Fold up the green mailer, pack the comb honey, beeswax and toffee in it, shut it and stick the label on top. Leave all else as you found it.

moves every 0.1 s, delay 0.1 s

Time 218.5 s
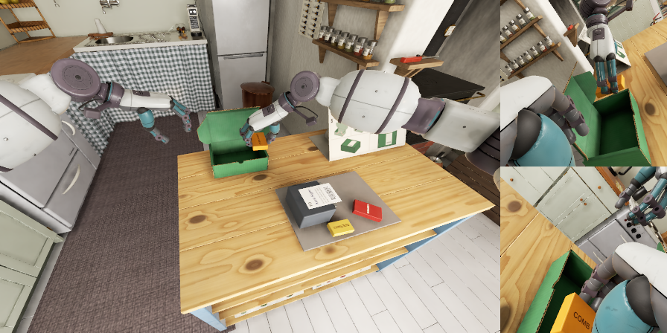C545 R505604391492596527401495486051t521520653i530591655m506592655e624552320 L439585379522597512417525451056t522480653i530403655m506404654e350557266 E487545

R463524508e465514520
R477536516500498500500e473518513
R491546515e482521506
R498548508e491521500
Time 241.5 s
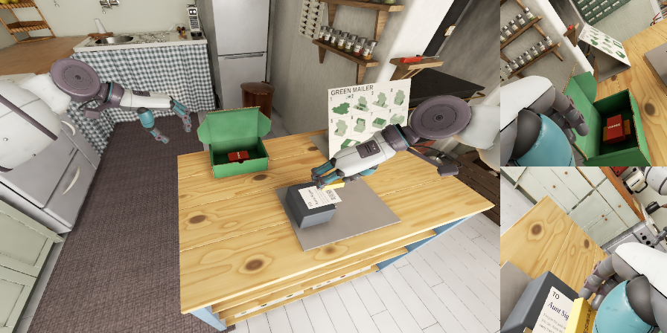C545 R558599342492596527401496486062t522516653i530600655m506597654e668537261 L439585378521597512417525451056t522480653i530403655m506404654e350558266 E487545

R466502545501502501500e478518552
R467502545501502501500
R467501545501502501500
R467501545501502501500
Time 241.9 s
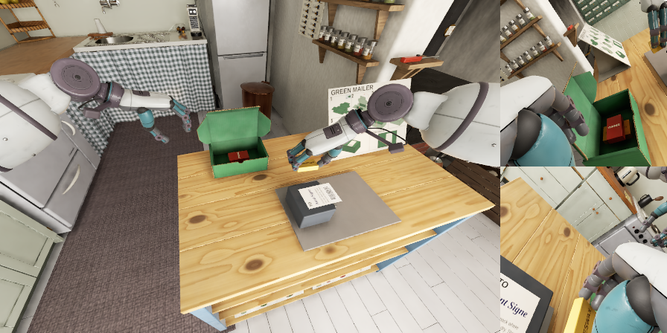C545 R545599360492596527401494489062t522516653i530600655m506596654e658545282 L439585378521597512417525451056t522480653i530403655m506404654e350557266 E487545

R467501545501502500500
R467502545501502500500e468511542
R466502545501503501500e466509540
R463503540e465507538
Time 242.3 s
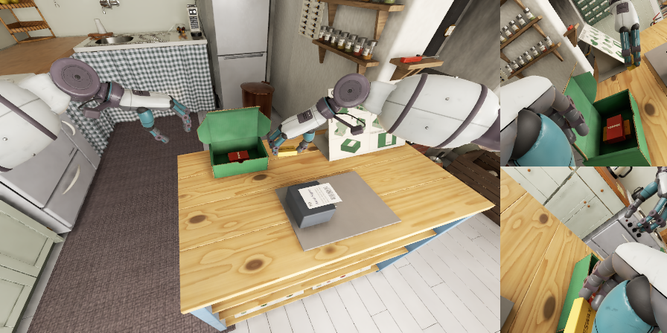C545 R533600377492596526401494491062t522516653i530600655m506596654e648549297 L439584378521597512417525451056t522480653i530403655m506404654e350557266 E487545

R458505531501499500500
R452506519501497499500
R448508506502495498500
R446511499502494498500e462507528
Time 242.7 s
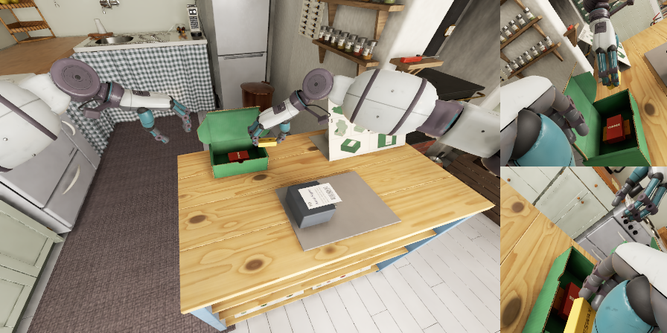C545 R516602391491596526401494490062t522516653i530600655m506596654e633553313 L439585378521597512417525451056t522480653i530403655m506404654e350557266 E487545

R446513498502493498500e462505526
R455520505501495499500
R471532515501497499500
R486538517
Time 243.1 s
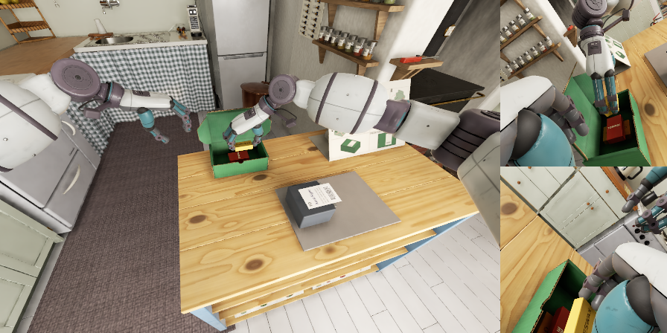C545 R493610393492596527402497481062t522516653i530601655m506596654e614558326 L439585379522597512417525451056t522480653i530403655m506404654e350558266 E487545

R496536510
R500524503
R502511500 L500499499
R502505500500500500500
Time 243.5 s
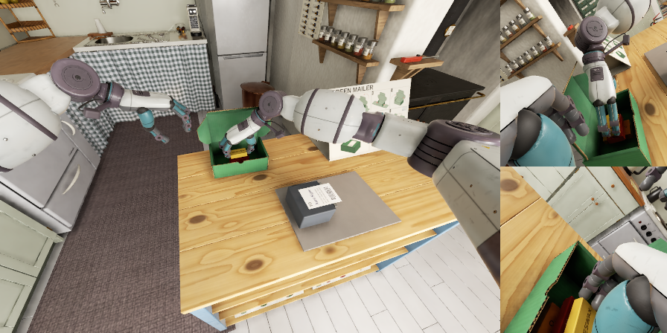C545 R490621397492596527402497481062t522516653i530600655m506596653e611564326 L439585378522597512417525451056t522480653i530403655m506404654e350558266 E487545

hold
hold
Rt500509499i499493499m500499500 Lt500504500i500497500m500496500
Rt499500500i500501500m500500501 Lt500507500i500493500m500493500
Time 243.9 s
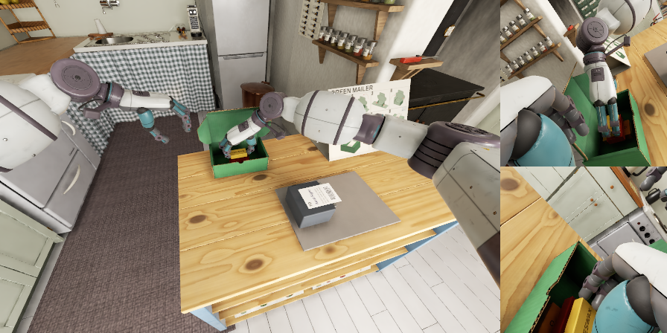C545 R491621397491596528402496480062t523516653i530600655m506596653e611564326 L439585379522597512417525451057t522480653i530403655m506404654e350558266 E487545

Rt500499500m500501500 Lt500510500i500491500m500491500
hold
Rt500499500i500501500m500502500 Lt500504500
hold
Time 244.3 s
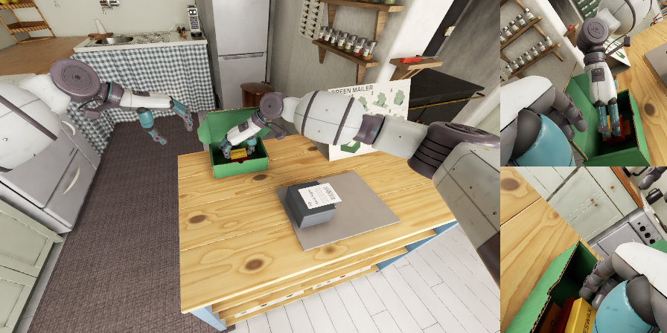C545 R491622397491596527402496480065t522514653i530602655m506597653e611564326 L439585379522597512417525451074t521489653i530395655m506395654e350558266 E487545

Rt500496500i500505500m500507501
Rt500492500i500508500m500513501
Rt500490500i500508500m500516501
Rt499494500m500508501
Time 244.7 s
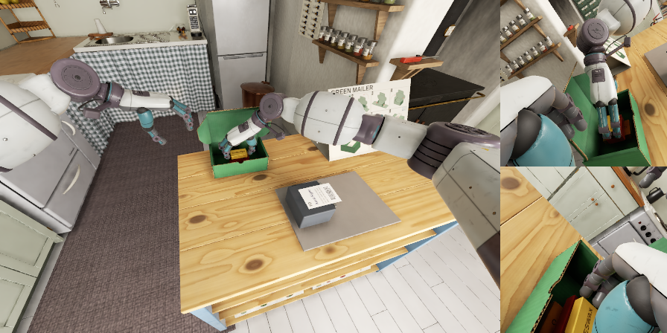C545 R491623397492596527402497481079t522508653i530608655m505607654e611564326 L439585378522597512417525451076t521490653i530394655m506394654e350558266 E487545

Rm500502500
Rt500501500m500498500
R501489498t500501500e503491501 L500501500
R501470494e506484501 L500503500
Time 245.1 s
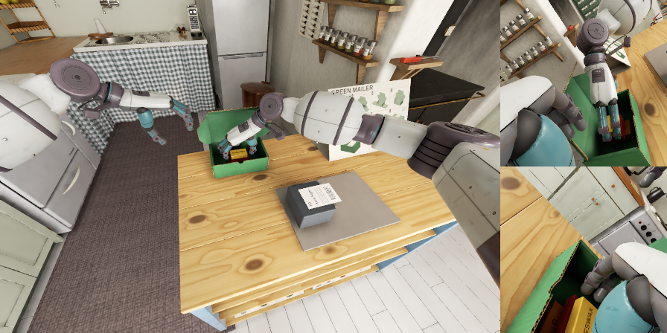C545 R491622397492596527402497481087t522504653i530611655m505612654e611563326 L439585378522597512417525451076t521490653i530394655m506394654e350558266 E487545

R509458490e514480497 L500504499
R521462486500502501500e525482489 L500504499
R535473489500504501500e534486482 L501504499
R545483495499505502500e537490477 L501504500
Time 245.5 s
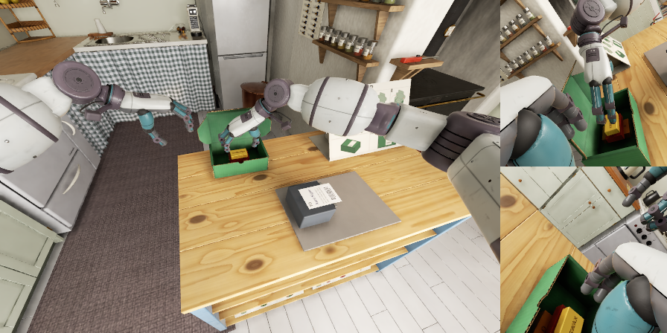C545 R497607393492596528402497483086t522505653i530612655m505612654e621555322 L439587378522597512417525451076t521490653i530394655m506394654e350558266 E487545

R550488501498506502500 L501505500
R551488504498507502500 L500504501
R549488506495507504500 L500505500
R546485511492507506500e523496480 L499504499
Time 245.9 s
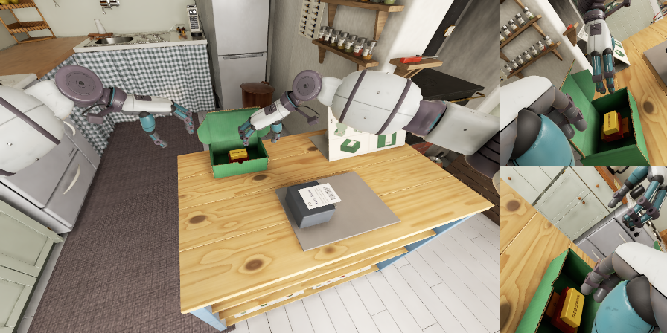C545 R517602392491596527401493492086t522505653i530612655m505612654e635553311 L439588378522597512417525451076t521490653i530394655m506394654e350559266 E487545

R542482515489507508500e516495486 L500504499
R536482517487506510500e510497491 L500505500
R533483517486506510500 L500505501
R532483517486506510500 L500505501
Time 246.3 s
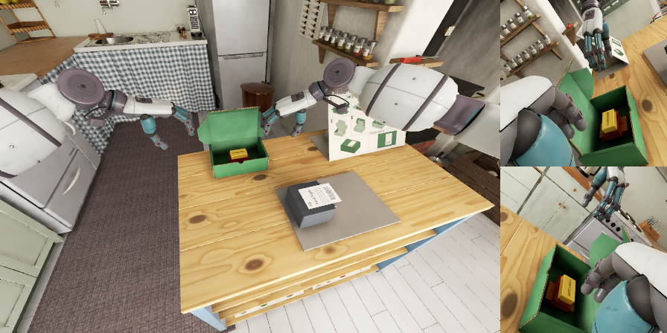C545 R534594397480597513402479503086t522505653i530612655m505612654e640552306 L439590378522597512417525451076t521490653i530394655m506394654e350560265 E487545

R525487513489505507500
R512494507494503503500
hold
R499500500500500500500
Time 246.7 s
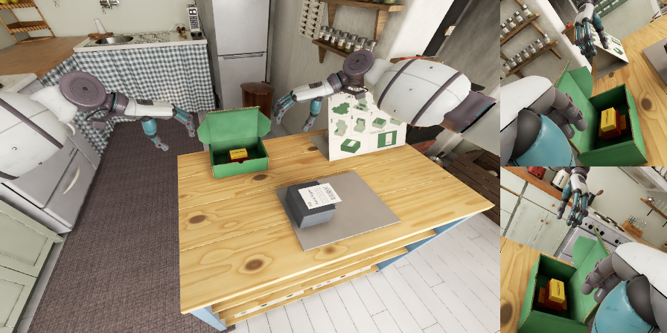C545 R542589401472596502405472512086t522505653i530612655m505612654e640552306 L439591378522597512417525451076t521490653i530394655m506394654e350560265 E487545

hold
L500501500
hold
hold
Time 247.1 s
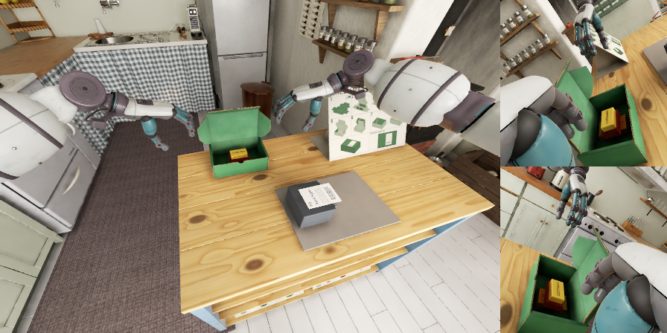C545 R542589401471596502405471512086t522505653i530612655m505612654e641552305 L439591378522597512417525451076t521490653i530394655m506394654e350560265 E487545

L500501501
hold
L500501500
hold
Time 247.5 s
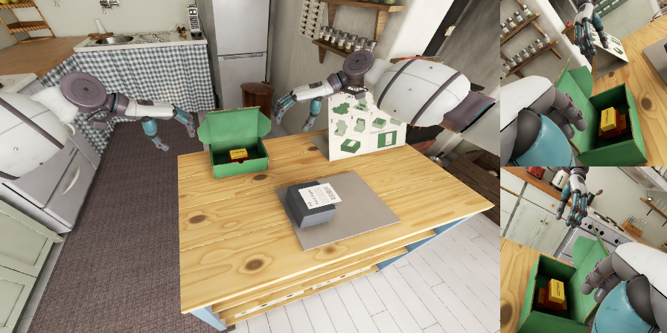C545 R542589401472596502405472512086t522505653i530612655m505612654e641552305 L439591378522597512417525451076t521490653i530394655m506394654e350561265 E487545

hold
R489491515498507501500t500503500i500498500m500498500 L503490519498493498500
R477482530495514503500t500505500i500495500m500495500 L507481537497486495500
R471477537494517503500i499497500m500499500e478490523 L509477547496484494500
R472479538494517503500t500501500m500499500e479490520 L509480547496483494500
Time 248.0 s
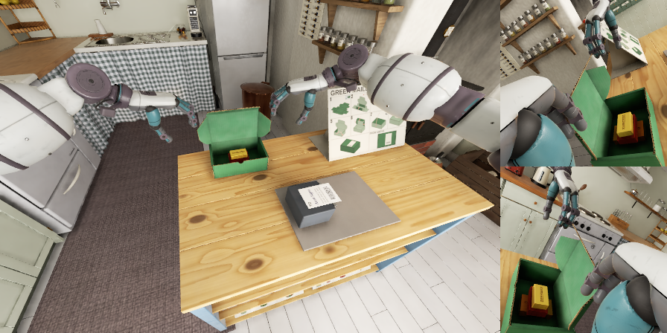C545 R535583410469595501409470528079t522509653i530608655m505608654e635551312 L442585390525596511427527437076t521490653i530394655m506394654e355559273 E487545

R471479537495518504500t500501500i500499500m500499500e478490520 L510479546497483494500
R470486533495517504500t500507500i500495500m500497500e477494519 L512485543498483495500
R470506525497513502500t500501500i500499500m500499500e480500515 L516506535498487497500
R471528516499508501500i500499500m500499500e483509511 L519528527499492498500
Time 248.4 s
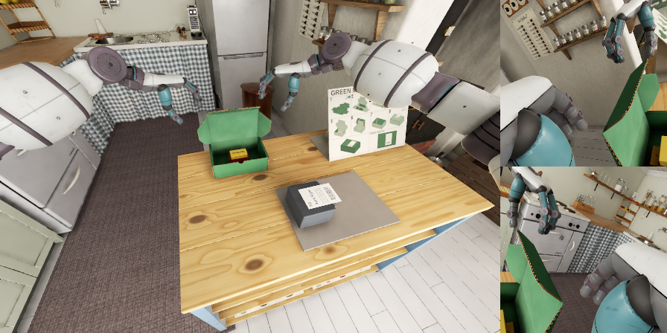C545 R524578423465594500418469549074t522512653i530605655m505607654e627548319 L446580407529595512443528423076t521490653i530394655m506394654e361555282 E487545

R477539507500504501500i500501500e489514506 L518539517500496499500
R483535502 L514534509
R491522499 L508521503
hold
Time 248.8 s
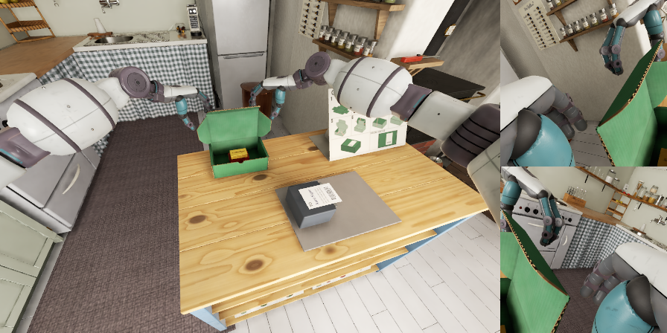C545 R515592426464593501421469553076t522510653i530606655m505607654e621553322 L453594412530595512447527420076t521490653i530394655m506394654e368561287 E487545

hold
hold
hold
R500501500
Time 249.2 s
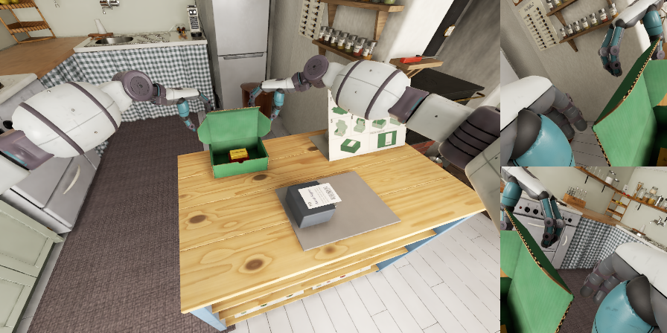C545 R515592426464593502421468553076t522510653i530606655m505607654e621554322 L454594413530595513447528420076t521490653i530394655m506394654e368561288 E487545

hold
L499500500
hold
hold
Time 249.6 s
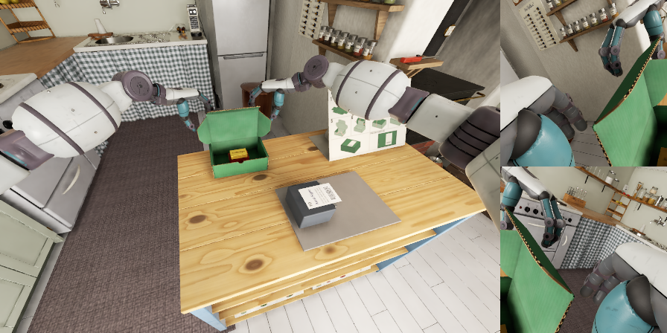C545 R515592426464593502421468553076t522510653i530606655m505607654e621554322 L453594413530595513447528420076t521490653i530394655m506394654e368561288 E487545

hold
Re501494500
Re502484501
Re502477502
Re501476503 L500500500
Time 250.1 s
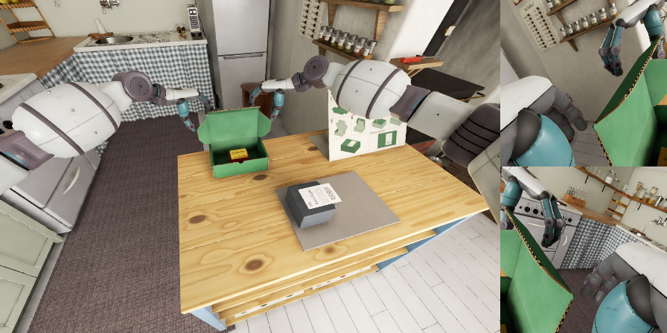C545 R515592426464593502421468553076t522510653i530606655m505607654e622548322 L453594413530595513447528420076t521490653i530394655m506394654e368561288 E487545

Re501476502
Re500477502
Re499477502
Re499477501
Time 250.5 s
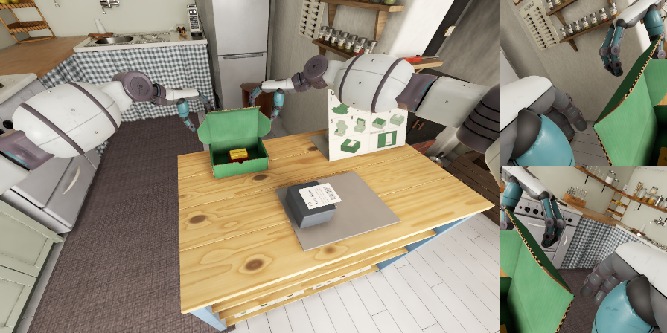C545 R515592426464593502421468553076t522510653i530606655m505607654e622539323 L453594413530595513447528420076t521490653i530394655m506394654e368561288 E487545

R500500500e498477501
Re497478501
Re495479503
Re495481502 Le499498500
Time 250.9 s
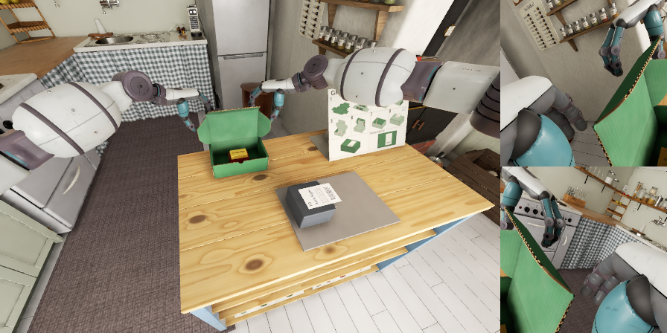C545 R515592426464593502421468553076t522510653i530606655m505607654e621530324 L453594413530595513447528420076t521490653i530394655m506394654e368561288 E487545

hold
hold
hold
hold
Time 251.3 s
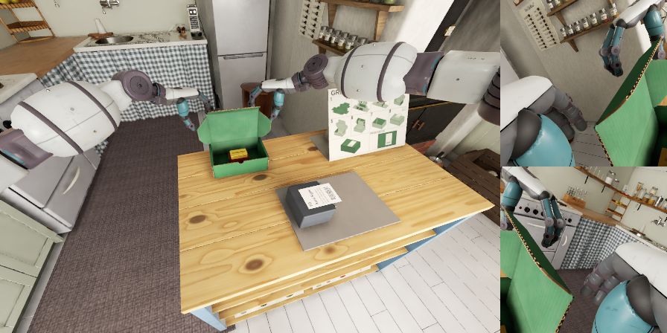C545 R515592426464593502421468553076t522510653i530606655m505607654e620527324 L453594413530595513447528420076t521490653i530394655m506394654e368560288 E487545

hold
R497500490 L508500493
R493500480e511502493 L515500486
R489500477 L520500484
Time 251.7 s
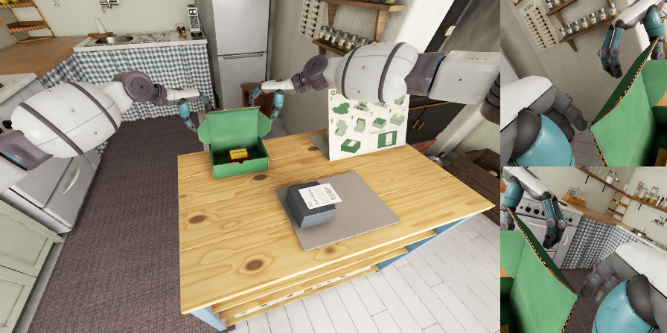C545 R514592423464593502421469553076t522510653i530606655m505607654e621526323 L455594411530595513447528420076t521490653i530394655m506394654e368560287 E487545

R486500479 L522500487
R483500486 L522500495
R482501492 L520501500500501499500e506499506
R489503490500498505500 L513503496503503496500
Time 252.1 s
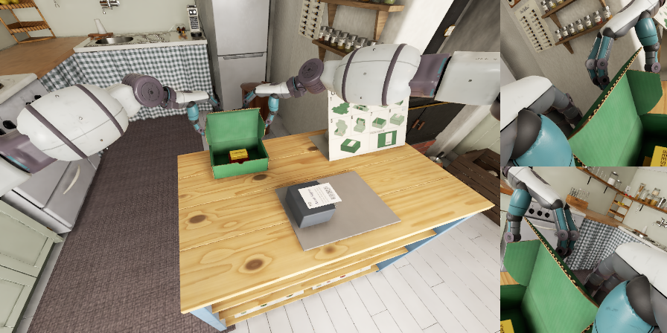C545 R507592416464593502421468553077t521509653i530606655m505607654e622525323 L465594407530594513447528420077t521491653i530394655m506394654e369560288 E487545

R499505486501495509500 L506505488506505492500
R506507484502493511500e519547488 L502507484506506491500
R506505486502493511500e516549487 L502505485506507491500t502498501
R506508488501493510500t502502500e511547488 L501508487505507492500
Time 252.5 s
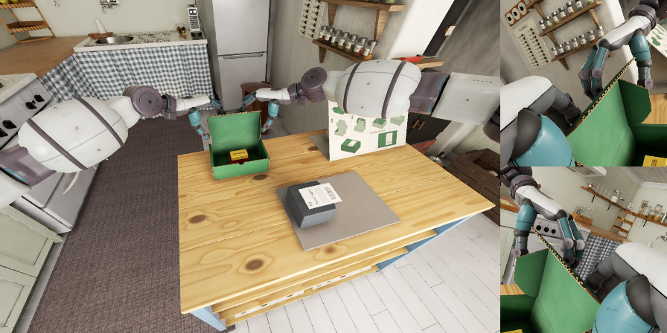C545 R507594410452588501422457545077t521509653i530606655m505607654e629540318 L467596402541589518444540427077t520491653i530394655m506394654e365568282 E487545

R504508490500492509500t502502501e505543491 L501509489504508492500
R504510490500492509500e502541492 L501510489504508493500
R503510491500492509500e499539493 L501510490504508493500t501498500
R503509491500491508500t501502500e495536495 L501509490503509493500t500499500i500503500m500501500
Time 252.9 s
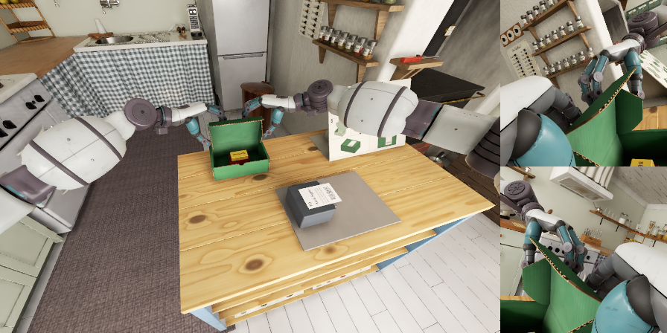C545 R508597406442582496423447535077t522509654i530606655m505607654e630557315 L468599397552584518441550437077t522490654i530393654m506394654e365578277 E487545

R503511491499490507500t500502500i500498500m500499500e491535497 L502511491502511493500t500495500i500505500m500502500
R502511492499489507500t500505500i500496500m500498500e488533499 L502511492502511494500t500495500i500506500
R502512493499489507500e486532500 L501512492502511494500m500502500
R502511494499489505500t500505500i500496500m500498500e483529502 L501512493501511495500
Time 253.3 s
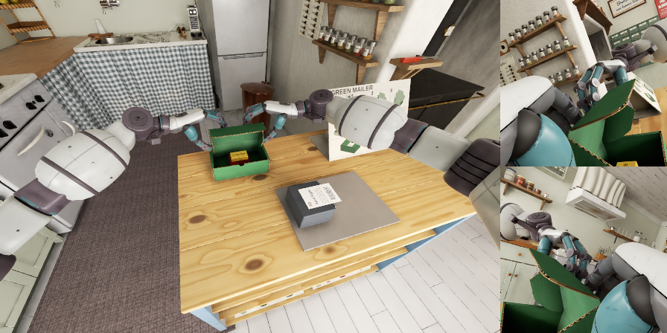C545 R509601402436576487424440524073t522511654i530605655m505605654e626570314 L469602393561578512437558447073t522488654i530395654m506396654e370589275 E487545

R501510495499489504500t500505500i500496500m500498500e480526503 L501511495501511496500t500498500i500503500
R500510496499489504500t500503500i500498500e478523505 L501511495500511496500t499500500
R502511496498489504500e478522505 L501512495500511497500
R508512497498489503500t500501500e479519505 L494512494500511497500t500501500i501502500
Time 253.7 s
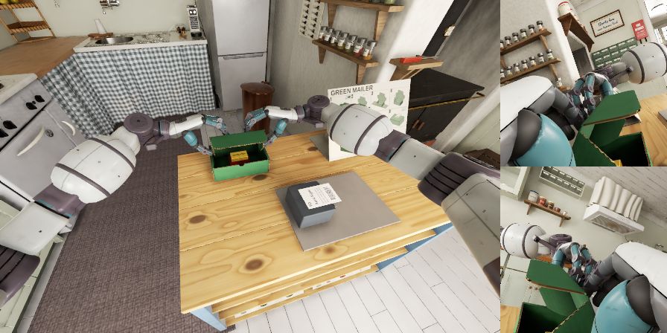C545 R510605399434572476425436513070t522512654i529603655m505604654e618580315 L469607391567574503434562458072t521488654i529395654m506397654e376594278 E487545

R514512499499489502500e480512507 L488512493500512498500
R517514501500487501500t500500499e477504512 L484514493500514499500
R515514500500485501500 L486514493500515499500t500502499i500499500m500497500
R509511500499489501500t500497500i500504500m500503500 L491511496500510499500
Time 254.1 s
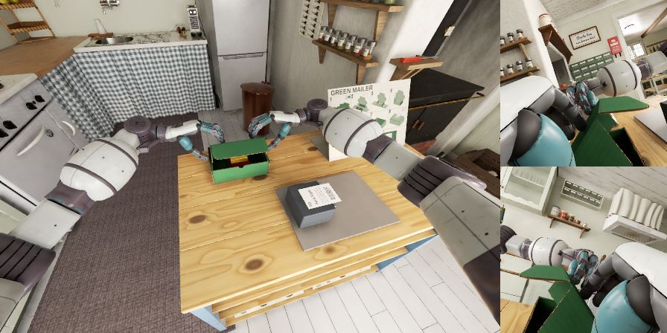C545 R516610398438570465426433500070t522513653i529603655m505603654e609584320 L464612387569572491429564472074t521489653i530394654m506396654e381595282 E487545

Rt500497500 L497505499t500501500
Ri501504500
R501499499
Li500502500
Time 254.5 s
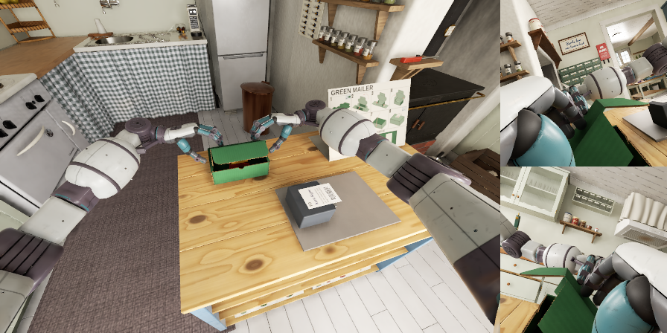C545 R517611398439569461426433498076t521510653i530608655m505606654e606584321 L463613387569572489428565474077t521490653i530392654m506394654e382595283 E487545

Ri500499500 Li500502501
Li500503501
R500497502500504499500t500496500i499501500m500503500 L499499502496500500500t500504500i500499501m500496500
R499490505501511498500t500493500i500505500m500507500e518507487 L499495505489500498500t500506500i500496500m500494500
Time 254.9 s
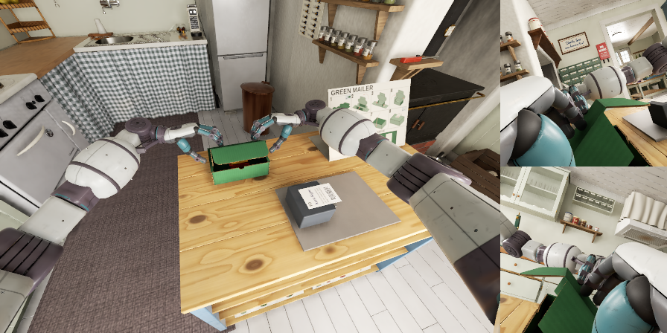C545 R517611398439569462426433498076t521510653i530608655m505606654e607583321 L463613387569572488428565474077t521490653i530393655m506394654e382595283 E487545

R500485507501517496500t500490500i500509500m500510500e528506481 L499492508484501496500i500495500
R500486507501519496500t500489500i500511500m500511500e532499480 L499491509481501495500
R501482506502519495500t500491500i500508500m500508500 L498489509482499496500i500498500
R503478504502518494500 L495487507483497498500
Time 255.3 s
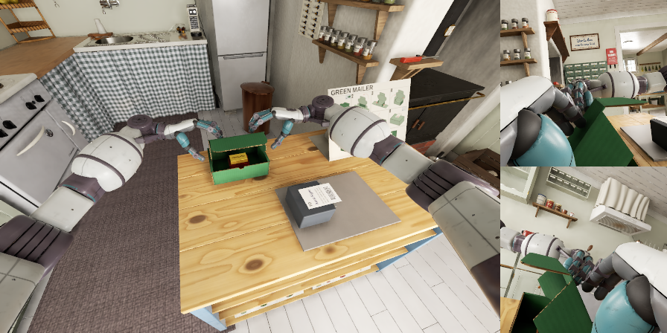C545 R516605402437574479423439517102t521497653i530620655m505619655e619583313 L462608390573562470432559457088t521496653i530388655m506388654e387591289 E487545

R507468502502517492500 L492482502489493501500i500500499
R512457500503515490500 L488476496498489505500i500501499e466491478
R508459505504507489500 L487474489506487509500e456489468
R496476515505496489500 L487473486510486510500e456488465
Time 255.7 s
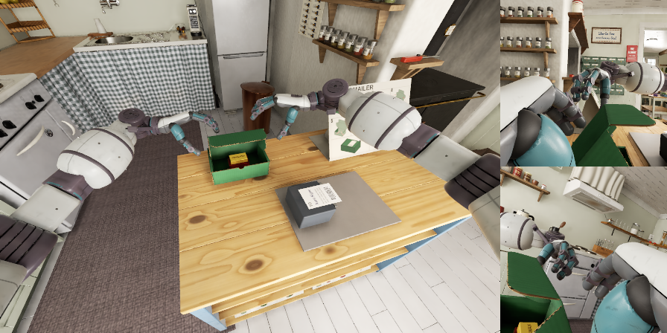C545 R521590404445583493419449530105t521495653i530621655m505621654e631571309 L458599389572564476435552444088t521496653i530388654m506388654e376587283 E487545

R484494525505489489500 L488476488510486510500e460486465
R479506530505486488500 L488479490510486510500e463484467
R479507530505485488500 L489477490510487510500e466480469
R479505527505485488500 L490476488510487510500
